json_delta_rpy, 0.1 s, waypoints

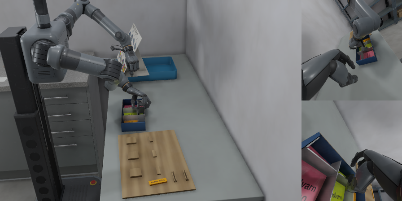R 505 -31 56, 5 -47 -88, 97 -20 17, 16, tips 17 23 108, 26 69 109, 6 43 72, -13 40 65. L 464 232 171, 4 -8 -100, -38 92 -9, 10, tips 17 -28 124, 25 -65 125, 6 -44 75, -13 -40 67. Base. Camera 454 -1511 909, 6 88 -47, 100 -9 -3

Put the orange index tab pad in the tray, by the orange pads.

{"right": {"position": {"x": 0.4, "y": -0.8, "z": -0.6}, "rotation": {"roll": 0.0, "pitch": 0.1, "yaw": 0.0}, "thumb": {"thumb_x": 0.0, "thumb_y": 0.1, "thumb_z": 0.0}, "index": {"index_x": 0.4, "index_y": 0.1, "index_z": 0.0}, "middle": {"middle_x": 0.0, "middle_y": 0.4, "middle_z": 2.3}, "ring": {"ring_x": -0.2, "ring_y": 0.1, "ring_z": 0.8}}, "left": {"position": {"x": -0.4, "y": 0.3, "z": -0.2}, "rotation": {"roll": 0.1, "pitch": 0.2, "yaw": 0.6}, "thumb": {"thumb_x": 0.1, "thumb_y": -0.1, "thumb_z": 0.0}, "index": {"index_x": 0.2, "index_y": 0.4, "index_z": 0.2}, "middle": {"middle_x": 0.0, "middle_y": -0.4, "middle_z": 0.5}, "ring": {"ring_x": -0.3, "ring_y": -1.2, "ring_z": -1.2}}, "base": {"forward": 0.0, "left": -0.1, "turn_left": 0.0}}
